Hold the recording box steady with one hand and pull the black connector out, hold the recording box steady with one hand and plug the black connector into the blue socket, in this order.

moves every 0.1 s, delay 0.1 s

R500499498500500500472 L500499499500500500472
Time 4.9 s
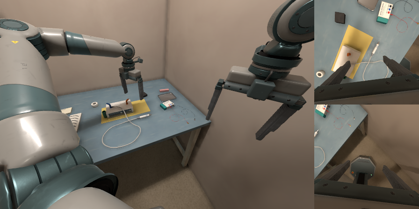C538 R558565305500600500583500444128e626500253 L461594394500600500583500444128e394511343

R497501503501498500500 L503499499501501499500
R492503511502496501500 L507500501
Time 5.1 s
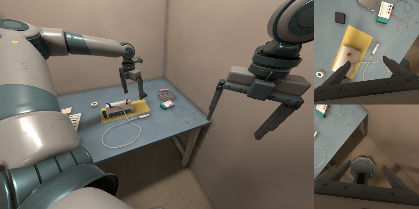C538 R558565305500600500583500444107e625500253 L461594394500600500583500444110e394511343

R485507524504492502500 L513502503502503497500
R478511537505489503500 L518504506503504496500
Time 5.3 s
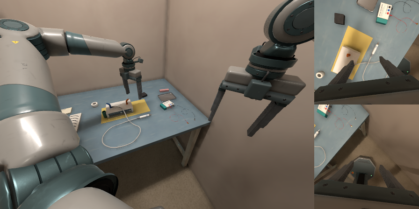C538 R557566307500600501584501446100e625501254 L462594395501600501583500444100e394511343

R474515550507485504500 L523506507504505494500
R473517560508482504500 L527507509505506493500
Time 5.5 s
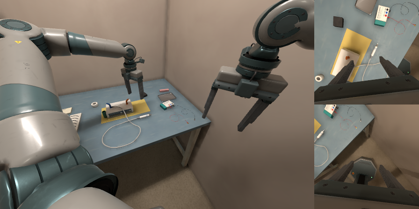C538 R553568314498600504588504452100e623503258 L465595396503600502581499442100e395511344

R475518566510481504500e479526539 L530508509506506493500
R478518569510480503500e478527537 L531508510506507492500
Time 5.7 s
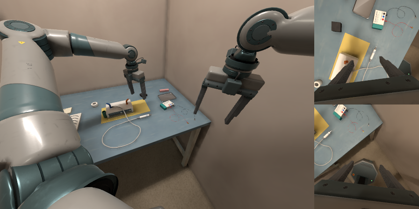C538 R549570324495600507592508462100e620506264 L470596397507600505579497439100e397511345

R481519571511481503500e478528535 L531509510506507492500
R484519572512480502500 L530509510506507492500
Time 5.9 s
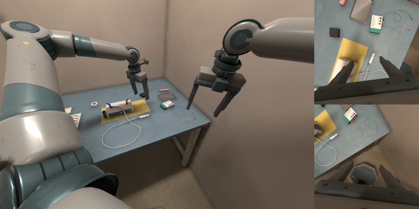C538 R545574335492599511596511473100e616511271 L475598399512599507576496436100e398512346

R485520572512481502500 L530509510507506493500
R487522572512481501500 L530510509507506493500
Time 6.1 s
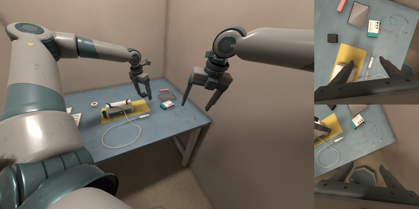C538 R542577347489598516598514485100e612515276 L479600401516598510574495433100e400513347

R488525571513481501500 L530510509507507493500
R489528569513481501500 L529511509507507493500
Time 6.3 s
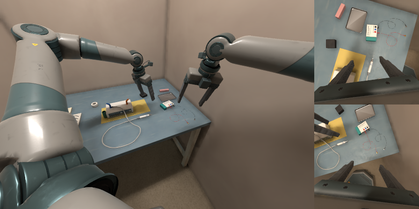C538 R540581359486597520599515496100e608521282 L484602403520597513571495430100e401513349

R490532567514481500500e475538525 L529512509507507493500
R491537565514481500500e473538524 L528513509507506492500
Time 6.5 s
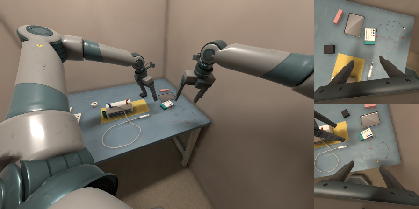C538 R538586370483595525598516508100e604527286 L489604404524596516568495427100e403514350

R492542562514481499500 L527515508508506493500
R493546559514482499500 L525517508508506493500
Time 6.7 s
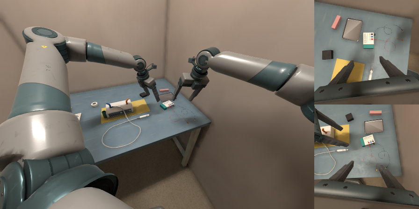C538 R536592381480593529597515520100e600533290 L494606406529594519565495424100e405515351

R494549556515482498500 L524519507508507493500
R495552553515483498500 L522521506507506493500
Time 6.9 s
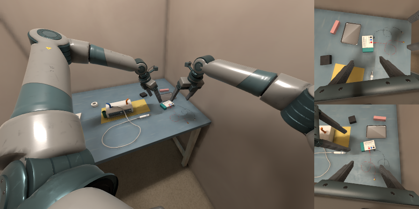C538 R535599391477591533594513531100e595540294 L498609408533592522562497422100e406517353

R496550548515484497500 L520520506507506494500
R496545541513486497500 L517518505507505495500
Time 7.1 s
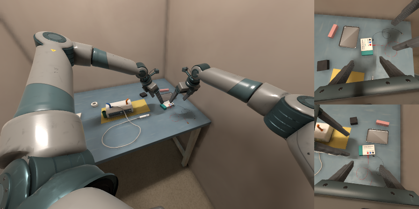C538 R534606398474589537592510539100e591548297 L501612409536590523560497420100e407519354

R497535533511489498500 L514514504506504496500
R498527525509491498500 L510510502505503496500
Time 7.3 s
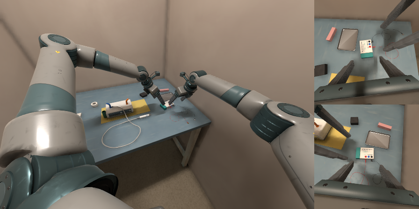C538 R533616406472587541587505549100e586555299 L504616410540588526557499418100e409520355

R500517516 L507506501
R500509508504497499500
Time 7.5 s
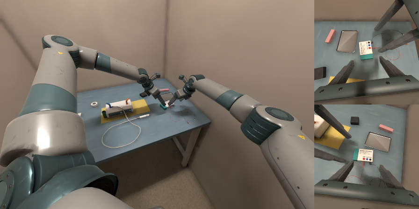C538 R533620411470585544584502554100e581560300 L506618411542586528555500417100e410522356

hold
hold
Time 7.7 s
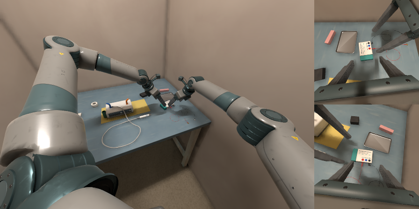C538 R533622412470584545583501555100e579562300 L507619411543586528555500417100e410522356

hold
hold
hold
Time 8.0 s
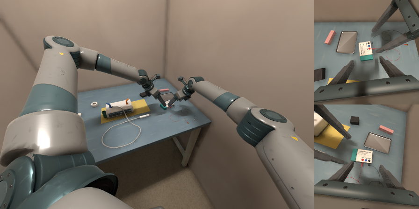C538 R533622413470584545583500555100e579562300 L507619411543586528555500417100e410522357

hold
R501497497 L500498497
R501497496
hold
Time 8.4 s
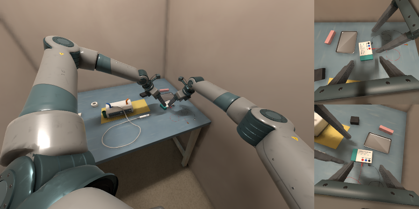C538 R533622412470584545584500555100e579562300 L507619411543586528555500417100e410522356

R500498497
hold
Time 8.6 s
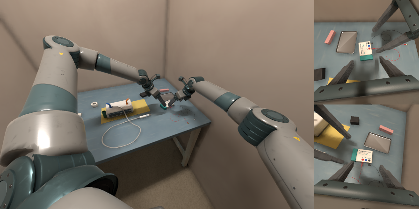C538 R533622412470584545584500555100e580562300 L507619411543586528555500417100e410522356

hold
R500501499500500500494 L503503501500500500494
R501505500 L507509503
R502511502500500500494 L511518506500500500494
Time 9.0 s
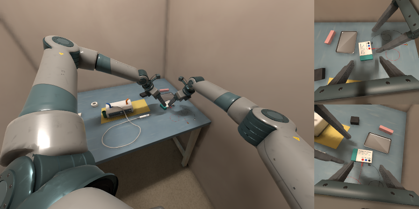C538 R533622412470584545584500555094e580562300 L507619411543586528555500417094e410522357

R502516503 L514524508e527506513
R503518504499500499494 L514528507500500500495e532503513
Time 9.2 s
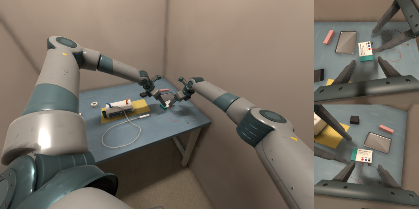C538 R533623413470584545583500555088e579563301 L508621412543586528555500417088e413523358

R502517503 L512527507
R502513502499500499494 L509523504
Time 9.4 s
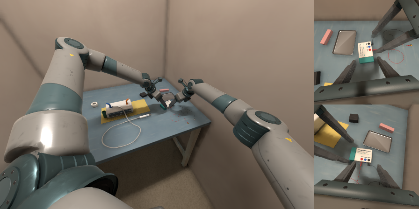C538 R534627414470584545583500555082e577565301 L511626413543586528555500416083e417524360

R501509501 L506517503
R501505500500500500494 L504510500
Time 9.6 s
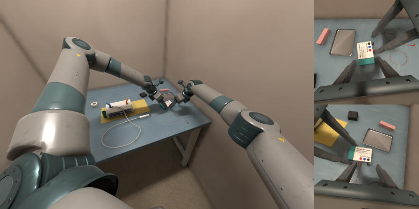C538 R534629414471585544583500555076e573566301 L512631415543586528555499417083e421524362

hold
R501500497501500500494
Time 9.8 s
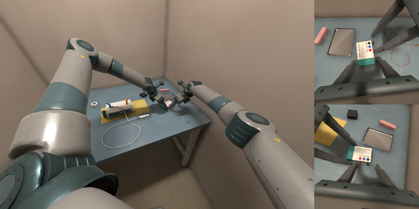C538 R534630415471585544583500555069e571567302 L513633415543586528555499417083e423525362

L500499499501500500494
R501499497500500500494
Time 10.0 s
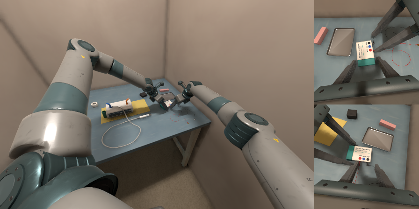C538 R534631415470585544583500555064e571567302 L513633415543586528555500416083e424525362

R500498498500500500500 L500499498501500500494
R500498498500500500494 L500498498
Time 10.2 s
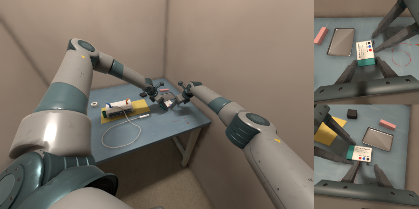C538 R534631415471585544583500555057e572567301 L513634415543586528555500417077e423525363

L500498498500500500494
R501498497500500500494
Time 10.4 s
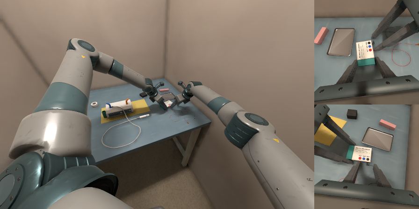C538 R534631415470585544583500555051e571567302 L513634415543586529555500416071e423525362

L501498499500500500494
R500498497500500500494
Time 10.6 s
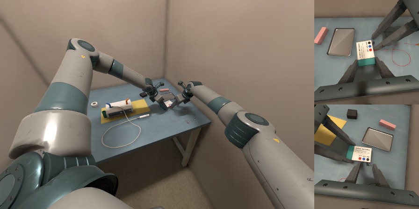C538 R534631415471585544583500555045e572567302 L513633415543586528555500417065e423525363

L500499498500500500494
R500499497500500500494
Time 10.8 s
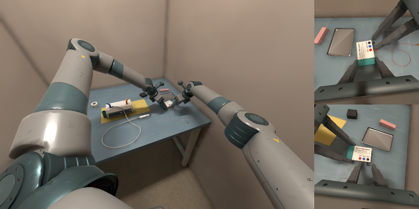C538 R534631415470585544583500555039e571567302 L513633415543586528555500416065e424525363

hold
R500499497500500500494
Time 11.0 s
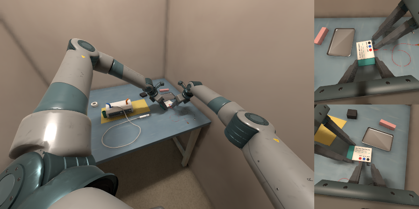C538 R534631415471585544583500555033e571567302 L513633415543586528555500416065e424525362

hold
R500498497501500500494
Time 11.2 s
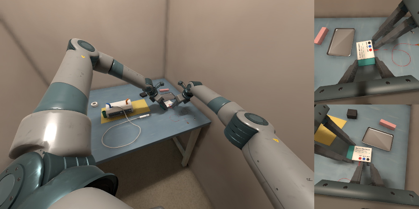C538 R534631415470585544583500555027e571567302 L513634415543586528555500416065e423525363

hold
R501498498500500500494
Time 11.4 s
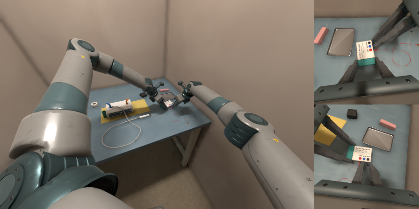C538 R534631415471585544583500555021e571567302 L513634415543586528555500416065e423525363

R500498498500500500500
R499498498500500500496
